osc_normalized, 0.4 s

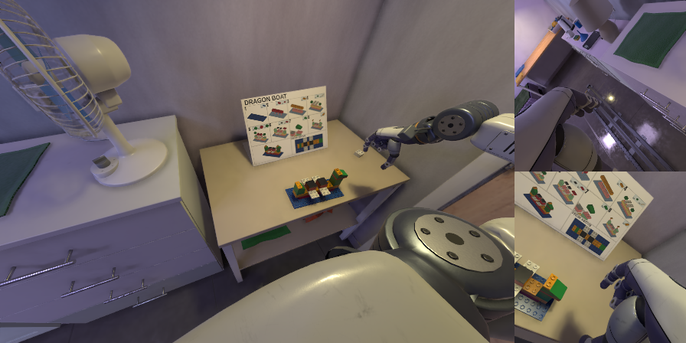R 290 -580 211, 0 0 -100, 97 -26 0, 48, tips 15 4 123, 15 89 124, 7 44 74, -10 40 65, -21 39 59. L 323 242 522, -5 4 -100, -45 -89 -2, 96, tips 15 12 123, 21 -106 124, 4 -106 125, -13 -107 122, -28 -104 102. Base. Head -29 48. Camera 119 -38 601, 58 -33 -74, -49 -87 0

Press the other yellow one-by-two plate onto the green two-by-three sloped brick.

[-0.007, -0.003, 0.005, 0.000, 0.000, 0.000, 0.01, 0.000, 0.000, 0.000, 0.000, 0.000, 0.000, 0.000, 0.000, 0.000, 0.000, 0.000, 0.007, 0.000, 0.000, 0.000, 0.000, 0.000, 0.000, 0.000, 0.000, 0.000, -1.00, 0.000, 0.000, 0.000, 0.000, 0.000, 0.000, 0.000, 0.000, 0.000, 0.000, 0.000, 0.000, 0.000, 0.000, 0.000, 0.000, 0.000, 0.000, 0.000, 0.000]
